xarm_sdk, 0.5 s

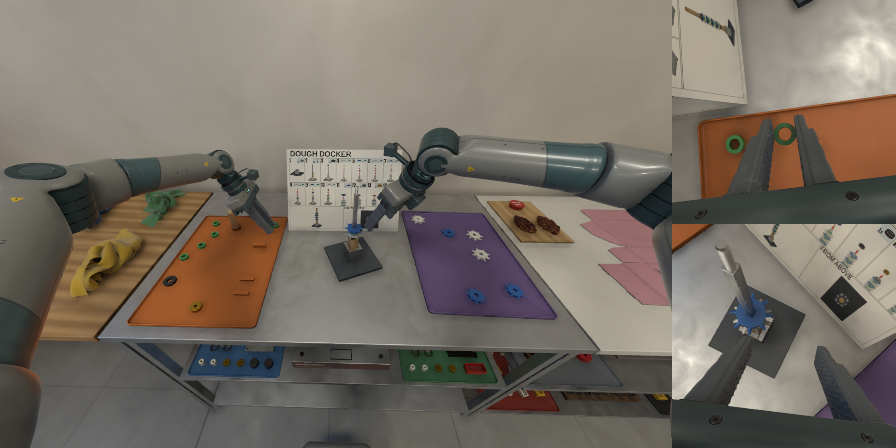R 653 -110 180, 33 28 -90, 65 -76 0, 74. L 745 249 65, 1 -42 -91, -100 -1 0, 25. Base. Head 1 40. Camera 142 3 588, 77 2 -64, 2 -100 0
right.set_servo_cartesian([652.7, -109.7, 180.4, 179.8, -25.4, 40.5])
right.set_gripper_position(492)
left.set_servo_cartesian([744.9, 249.4, 65.3, -179.8, -24.9, -89.8])
left.set_gripper_position(166)
base.move(0.0, 0.0, 0.0)
head.move(1.4, 39.6)

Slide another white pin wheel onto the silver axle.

right.set_servo_cartesian([765.4, -223.0, 169.1, 179.8, -25.0, 26.1])
left.set_servo_cartesian([717.7, 156.8, 196.8, -180.1, -25.0, -89.7])
left.set_gripper_position(134)
head.move(1.6, 39.7)
